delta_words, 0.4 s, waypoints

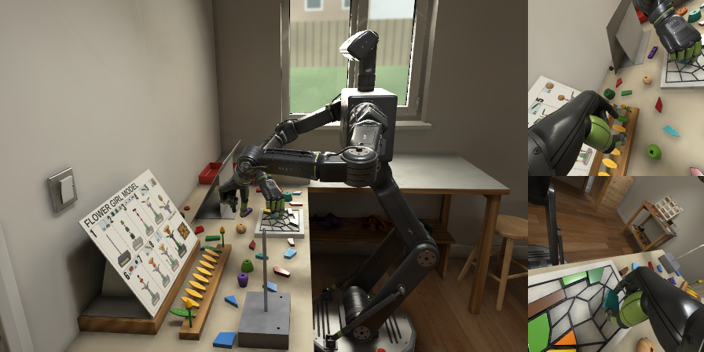R 36 607 1366, 0 100 0, 51 0 -86, 17, tips 15 25 125, 15 70 126, 7 44 66, -10 42 59, -21 41 54. L -94 478 1105, 0 100 0, 60 0 -80, 17, tips 15 -24 124, 15 -70 125, 7 -44 74, -9 -40 66, -21 -39 59. Base. Camera 1438, -1 31 95, 100 2 0

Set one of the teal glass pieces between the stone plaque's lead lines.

R right 7 down 5 near 19 ccw 10 close 14t501507498i501494498m500500501r500500500l501499501 L away 1 tipaway 0t500501500i500500500m500500500r500500500l500500500 B500500500
